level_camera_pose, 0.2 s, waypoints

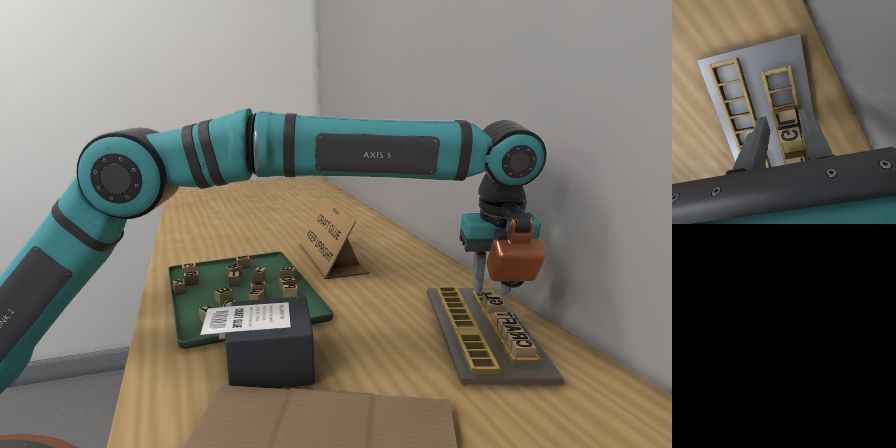R 252 314 738, 1 99 15, 100 0 -2, 35. Base. Camera 1191, 0 27 96, 100 2 0
R563579435501599515600500498035 B500500500

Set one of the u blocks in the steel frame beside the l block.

R556575435499599513600500507035
